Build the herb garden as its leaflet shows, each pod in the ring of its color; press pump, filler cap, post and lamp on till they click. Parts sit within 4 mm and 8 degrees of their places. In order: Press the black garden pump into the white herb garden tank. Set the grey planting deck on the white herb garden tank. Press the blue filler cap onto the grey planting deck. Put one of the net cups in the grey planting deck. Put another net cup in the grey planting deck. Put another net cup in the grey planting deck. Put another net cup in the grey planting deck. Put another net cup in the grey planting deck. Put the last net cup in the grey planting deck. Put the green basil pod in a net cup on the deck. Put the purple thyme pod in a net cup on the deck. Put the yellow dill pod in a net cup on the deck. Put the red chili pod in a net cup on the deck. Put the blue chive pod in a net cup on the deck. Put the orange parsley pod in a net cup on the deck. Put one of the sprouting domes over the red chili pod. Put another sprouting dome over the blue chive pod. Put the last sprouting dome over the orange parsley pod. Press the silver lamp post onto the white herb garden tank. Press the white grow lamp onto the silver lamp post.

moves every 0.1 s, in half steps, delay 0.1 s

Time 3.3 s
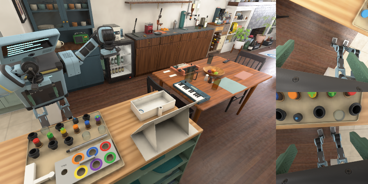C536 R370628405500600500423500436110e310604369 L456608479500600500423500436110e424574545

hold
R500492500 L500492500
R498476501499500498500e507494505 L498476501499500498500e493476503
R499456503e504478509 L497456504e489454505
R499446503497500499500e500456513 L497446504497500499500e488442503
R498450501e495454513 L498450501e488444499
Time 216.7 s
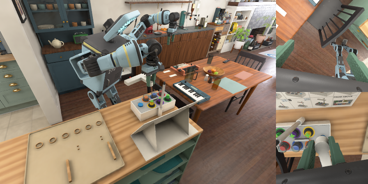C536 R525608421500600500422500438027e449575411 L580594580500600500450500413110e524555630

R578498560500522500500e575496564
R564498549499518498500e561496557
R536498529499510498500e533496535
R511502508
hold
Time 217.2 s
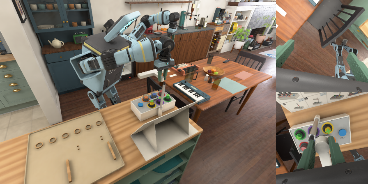C536 R542607433500600499413500451027e467573426 L580594580500600500450500413110e524556630

hold
hold
hold
R523502516
R540506527501498502500
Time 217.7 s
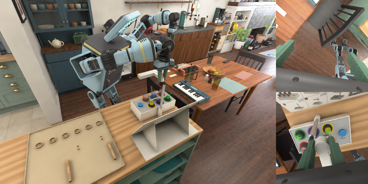C536 R542608433500600500413500451027e467574426 L580594580500600500450500413110e524556630

R532510525501498502500
R513510509
R500508500
R496510497
R499512498
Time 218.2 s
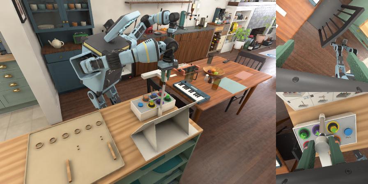C536 R547610437500600500414500450027e473575432 L580594580500600500450500413110e524556630

R500514500
R501514502
R500512500
R500506500
R500502500
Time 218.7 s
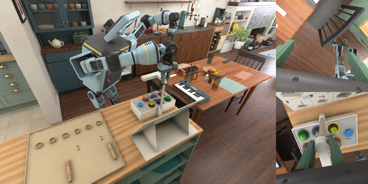C536 R547614437500600500413500450027e473577430 L580594580500600500450500413110e524556630

hold
hold
R500508500
R500518500
R500522500
R498520501
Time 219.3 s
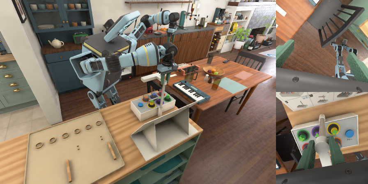C536 R547617437500600500414500450027e472578429 L580594580500600500450500413110e524556630

R500516500
hold
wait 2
R500506500
R500498500
R500496500
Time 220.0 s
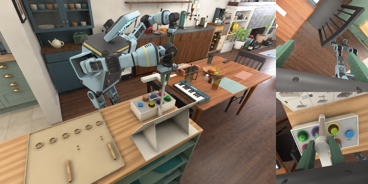C536 R547617437500600500413500450027e472579429 L580594580500600500450500413110e524556630

hold
hold
hold
R500496500500500500521
hold
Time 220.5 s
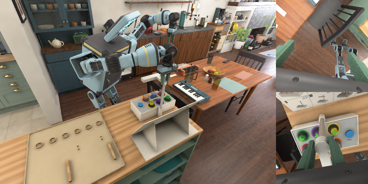C536 R547617437500600500413500450027e472579429 L580594580500600500450500413110e524556630

hold
hold
R500498500
R500476500
R496452502e497472517
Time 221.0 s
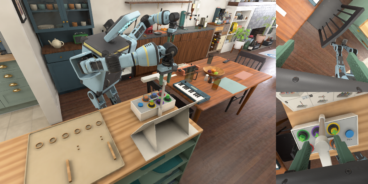C536 R547615437500600500413500450048e472578429 L580594580500600500450500413110e524556630

R478438506
R455438508
R429460510
R410484512
R400498513e420490434
